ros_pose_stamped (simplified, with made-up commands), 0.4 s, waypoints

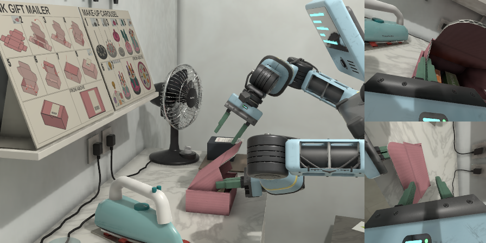R 559 -93 217, 53 13 -84, 85 -2 53, 52. L 560 11 91, 99 6 -15, 8 -99 11, 2. Base. Camera 388 1389 558, 20 -96 -20, -98 -21 1
right_pose: {position: {x: 0.5590, y: -0.0931, z: 0.2167}, orientation: {x: 0.671, y: 0.685, z: 0.241, w: 0.147}}
right_gripper: {position: 0.0517}
left_pose: {position: {x: 0.5602, y: 0.0106, z: 0.0908}, orientation: {x: 0.755, y: 0.065, z: 0.653, w: 0.016}}
left_gripper: {position: 0.0022}
base: {forward: 0.0000, left: 0.0000, turn_left: 0.000}

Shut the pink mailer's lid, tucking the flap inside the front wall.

right_pose: {position: {x: 0.5456, y: -0.0878, z: 0.1565}, orientation: {x: 0.672, y: 0.684, z: 0.243, w: 0.148}}
left_pose: {position: {x: 0.5606, y: 0.0107, z: 0.0905}, orientation: {x: 0.757, y: 0.066, z: 0.650, w: 0.017}}
left_gripper: {position: 0.0002}
base: {forward: 0.0000, left: -0.0001, turn_left: 0.000}
